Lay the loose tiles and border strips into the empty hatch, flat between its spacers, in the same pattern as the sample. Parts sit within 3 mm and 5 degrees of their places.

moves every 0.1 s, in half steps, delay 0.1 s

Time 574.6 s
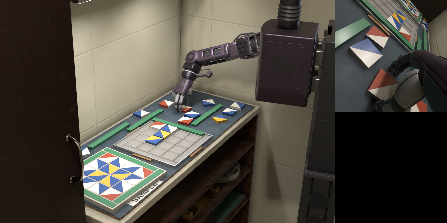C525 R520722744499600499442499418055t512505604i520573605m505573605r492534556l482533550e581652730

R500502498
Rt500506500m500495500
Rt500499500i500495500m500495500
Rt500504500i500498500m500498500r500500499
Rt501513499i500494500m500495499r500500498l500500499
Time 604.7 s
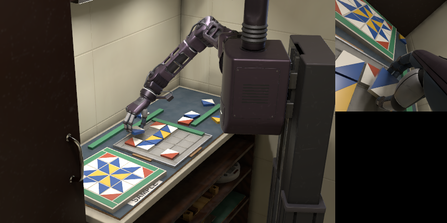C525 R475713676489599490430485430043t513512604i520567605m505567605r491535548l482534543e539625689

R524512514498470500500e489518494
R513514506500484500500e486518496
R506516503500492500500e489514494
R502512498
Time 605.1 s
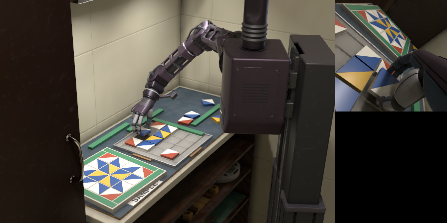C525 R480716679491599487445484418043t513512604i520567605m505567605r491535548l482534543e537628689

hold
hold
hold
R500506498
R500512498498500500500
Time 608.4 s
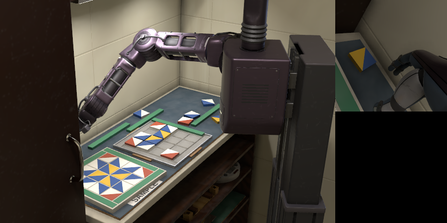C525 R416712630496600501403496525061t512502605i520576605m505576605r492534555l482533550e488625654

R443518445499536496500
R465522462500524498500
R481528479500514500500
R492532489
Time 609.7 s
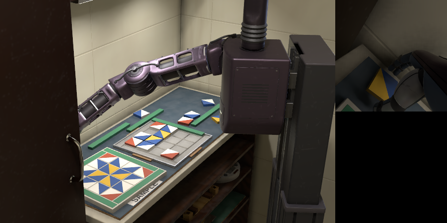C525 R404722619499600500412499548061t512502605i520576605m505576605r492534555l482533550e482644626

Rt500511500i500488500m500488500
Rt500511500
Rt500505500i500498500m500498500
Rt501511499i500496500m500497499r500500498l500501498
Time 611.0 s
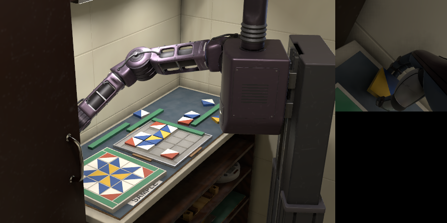C525 R412715624497600502413497549043t513512605i520567605m505567605r492533550l482533545e483634641

R626490563501504504500e568488613
R626498565501502504500e572490600
R626500565504502503500r500501499l500501499
R626502563504504503500
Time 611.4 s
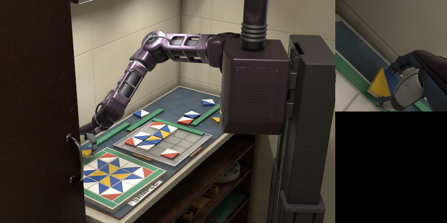C525 R437712637494600503414493550043t512511605i520567605m505567605r492533549l482533544e496629664

R628500563e605510582
R626500565502502502500
R624500565501502504500t502522495r500501499l500501499e624506567
R624502565503504505500e625502555
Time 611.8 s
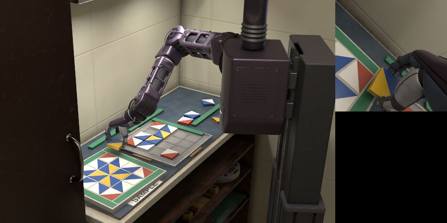C525 R462712649492600505415490552043t512511605i520567605m505567605r492534548l482534543e516630680

R626500565504504503500e633492546
R624500565504504503500e631482533
R620500562503502505500
R607504554
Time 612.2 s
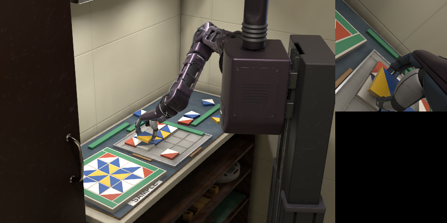C525 R487712663489599507417487554043t512512604i520567605m505567605r492535547l482535542e543629690

R592506546502502502500t502521496i499489498r499501500
R566510534
R541514522
R521518511t502520497i499490499m499490498
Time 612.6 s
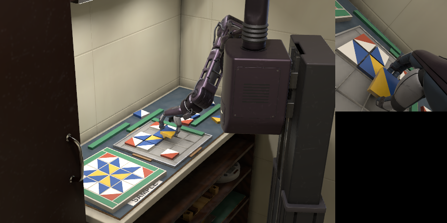C525 R506713672487599509417484554043t512511604i520566605m505567605r491536547l482535542e559623691

R510520503
hold
R500504498m500491498
R500500498
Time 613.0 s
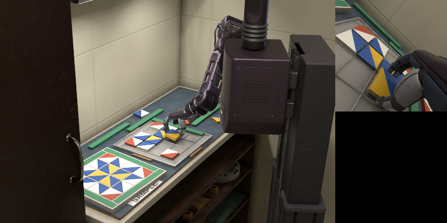C525 R509717674487599509417484554043t513511605i520567605m505566605r491536547l482535542e558624691

hold
Rt501522496i499489499m500490498
hold
hold
R496500497
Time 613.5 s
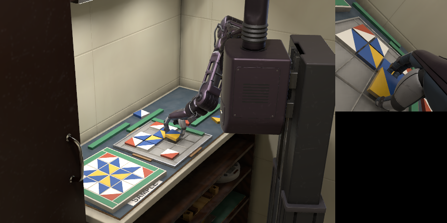C525 R509717674487599509417484554043t513511605i520567606m505567605r491536547l482535542e558624691

Rt501520496
hold
hold
R500506500500500502500
R500512502
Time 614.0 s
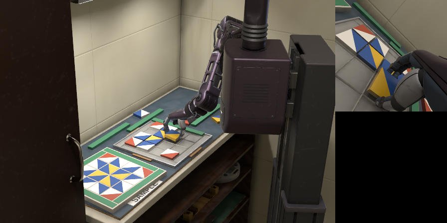C525 R509717674487599509418484554043t513511605i520566606m505567605r491536547l482535542e558624691

R500514502
R500512500
R500508498
Rt501515498i499492499m500493498
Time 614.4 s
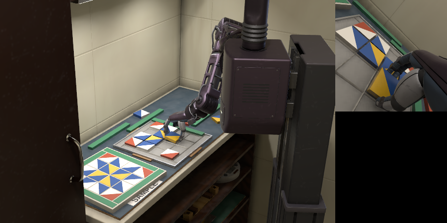C525 R509720675486599509418484554043t513511604i520566606m505567605r491536547l482535542e556626691

R502500498t500505500i500497500m500498500
Rt500499500i500501500m500501500
R500500498t500497500i500503500m500503500
Rt500496500i500505500m500505500
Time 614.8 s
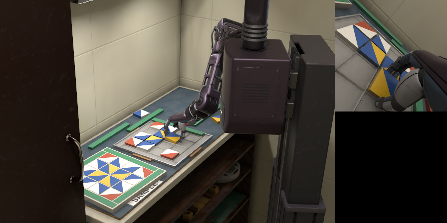C525 R509720675486599509418483554045t513510605i520567606m505567606r491536547l482535542e556626691

hold
hold
Rm500503500
R498498500m500504500
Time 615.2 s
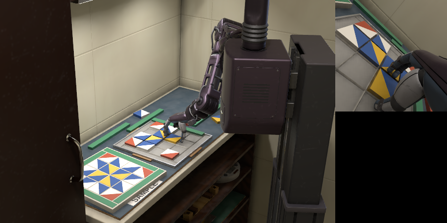C525 R509720674486599509418484554052t513506605i520572606m505570605r491536547l482535542e556626691

R498484498m500501500
R500468498r500500501l500500501
R501460496m500499500r500499504l500499502
R500462498t500499500i500501500m500501500r500499503l501498505
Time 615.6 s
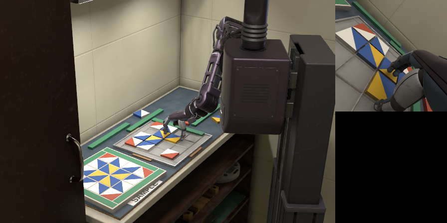C525 R509717675486599509418484554054t513506605i520572606m505573605r491536547l482535543e558624691

R498470498m500501500r500499505l500499503e518480501
R498478498r500500503
R498488498r500501503l500500501
Rr500500502
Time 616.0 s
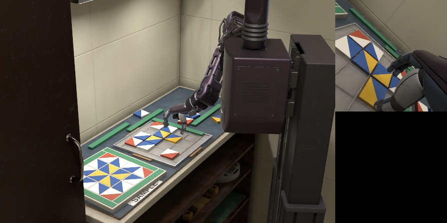C525 R509711674486599509418484554055t513505605i520573606m505573605r491535552l481533546e563620691

Rl501500501
Rl501500501
Rr500499501l500500501
Rl500500501 B500499497
Rl500500501 B499498487
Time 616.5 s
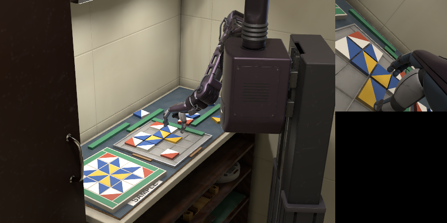C525 R509710674486599509418484554055t513505605i520573606m505573605r491534555l482533548e563619691

Rr500500501l500500501 B498496472
Rl500500501 B498495458
B497493447
Rl501500501 B497492439
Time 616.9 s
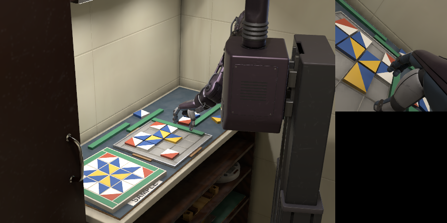C525 R520710682487599510423484562055t513505605i520573606m505573605r491534556l482533549e573619692

B496491432
B496490428
R500498498 B496490428
B496491431
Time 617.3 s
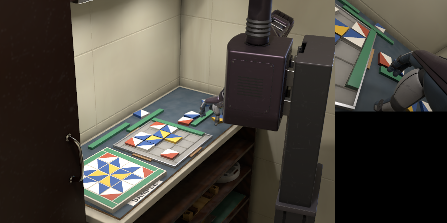C525 R546710693489599512438484577055t513505605i520573606m505573605r491534556l482533550e599619693

B496492438
B497493448
B498494459
B499496472
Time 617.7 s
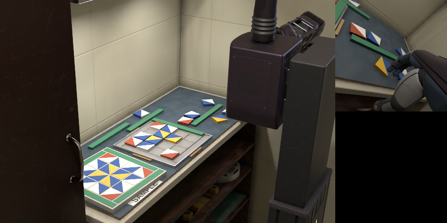C525 R571710699492599514453484587055t513505605i520573606m505573605r491534556l482533550e624619688

B499498487
hold
hold
hold
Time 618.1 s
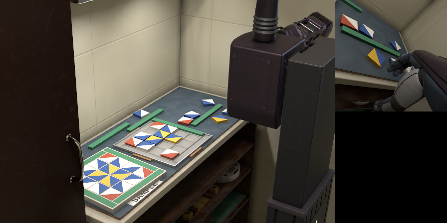C525 R576710699492599514456484588055t513505605i520573606m505573605r491534556l482533550e631619686

hold
hold
R494502513498512500500
R490506529496526497500
R484510552494544497500
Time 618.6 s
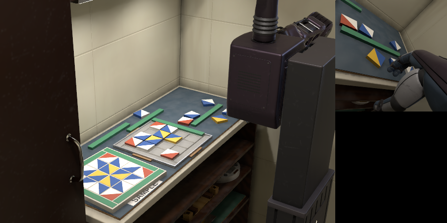C525 R575710700493599514458484590055t513505605i520573606m505573605r491534556l482533550e630620686

R482510570492556497500
R478506580492564497500
R480502582492566499500
R480498582492568499500
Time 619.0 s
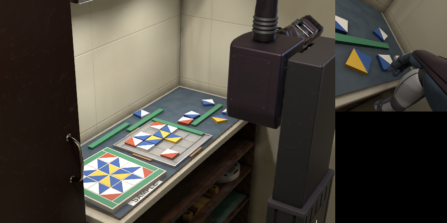C525 R572712713498599511492489599055t513505605i520573606m505573605r491534556l482533550e623624691

R480498580492566501500
R482504570492558501500
R483510558494550501500
R488512541496536501500
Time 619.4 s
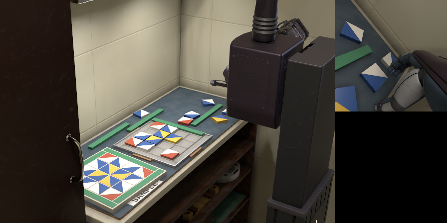C525 R569713729501600504537496593055t513505605i520573606m505573605r491534556l482533550e612628696

R492512525498522502500
R498516514500512500500
R499520506500506500500
R500514500
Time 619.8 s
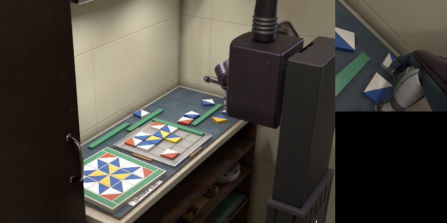C525 R567716736501600501553499584055t513505605i520573606m505573605r491534556l482533550e605631698

hold
R500500498
hold
hold
hold
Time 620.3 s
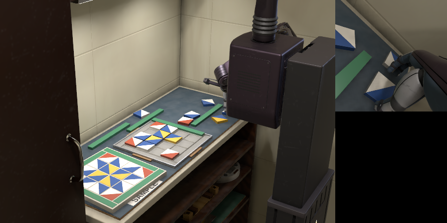C525 R568718736501600501554499584055t513505605i520573606m505573605r491534556l482533550e604632698

hold
R500498498
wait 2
R502506498
R505514497
R505518497e490502502
R502520498
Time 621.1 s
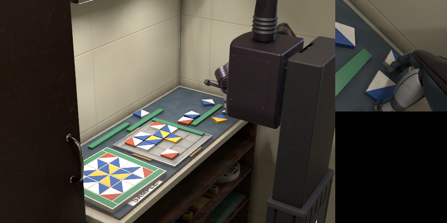C525 R568720736501600501554499584055t513505605i520573606m505573605r491534556l482533550e604632698

R498514498
R498508498t500505500i500496500m500495500
Rt500509500i500491500
Rt500509500m500495500
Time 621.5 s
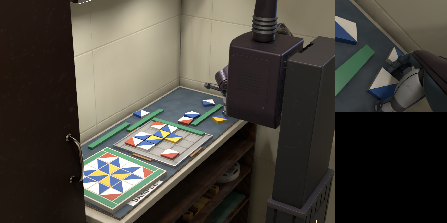C525 R568723736501600501554499584051t513507605i520571606m505571605r491534556l482533550e602633698

Rt500498500i500496500m500495500
Rt500502499m500498499
Rt501511499i499494499m500495499r500500498l500500499
Rt502522496i499491498m500494498l500500498
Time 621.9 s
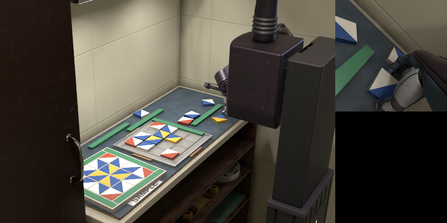C525 R568723736501600501554499584046t512509604i520567606m505567605r491534556l482533550e602633698

Rt502523496i499490498m500492498r500500497
R500496498t502523496i499488498m500490498l501500498
R500482498i499487498r500500498l501500498
R497468495r500500498
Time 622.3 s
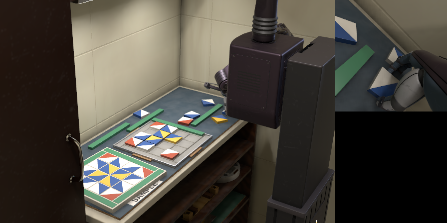C525 R568722736501600501554499584043t513512604i520567605m505567605r491534553l482533547e602633698

R478462485500488500500r500500498l500500498
R452462471498474500500
R418466451496456501500t501522496r500500498l500500498
R390472435496440501500
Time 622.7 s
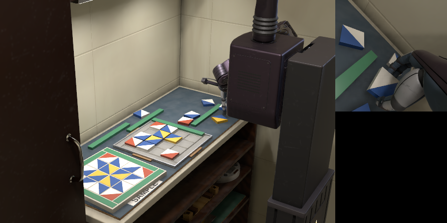C525 R562715732500600500544500590043t513511604i520567605m505567605r492534551l482533545e604630698

R377482427494432501500
R374492425494432501500r500501498l500501499e448508509
R375498427492432501500e434506508
R374500425492430501500
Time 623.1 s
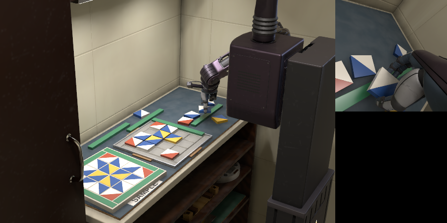C525 R537712718500600496499504600043t512511604i520567605m505567605r492534549l482534544e597631699

R374500425492430499500
R376500425494432499500t502522496r500501499l500501499
R376498425494432497500e414506493
R377498427494432497500e407502488
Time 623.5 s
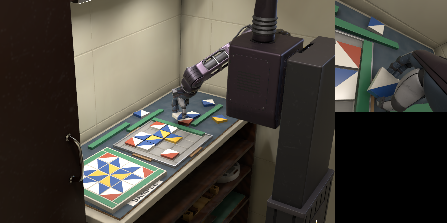C525 R512713704505600493453509588043t512511604i520567605m505567605r492535548l482535543e582634700

R389500433496440497500e411498485
R407504444496450497500
R433508458496462497500
R457512473498476500500
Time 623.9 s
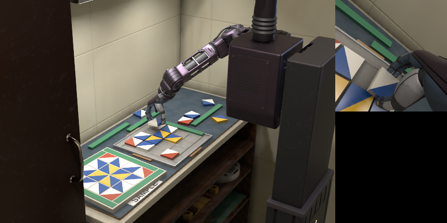C525 R491713692511599492423513562043t512511604i520567605m505567605r492535547l482535543e564634698

R478516485500488500500
R491518493500494500500
R497512495
hold
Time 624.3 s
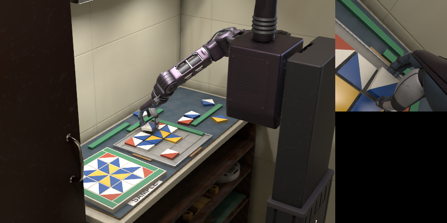C525 R486717689512599493417514555043t512511604i520567605m505567605r492535547l482535543e558636695

hold
hold
R500506498502502500500
R500514498
R500514498502502500500
